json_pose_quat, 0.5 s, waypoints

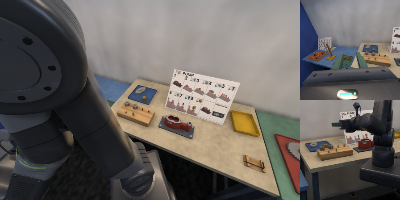R 249 242 1194, 95 -26 -18, -27 -96 -6, 40. Camera -91 -20 1546, 70 -18 -69, -25 -97 0
{"arm": {"position": [0.249, 0.242, 1.194], "rotation": [0.065, 0.757, -0.123, 0.638], "gripper": 0.040}}

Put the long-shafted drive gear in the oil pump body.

{"arm": {"position": [0.370, 0.135, 1.099], "rotation": [0.097, 0.817, -0.221, 0.523]}}
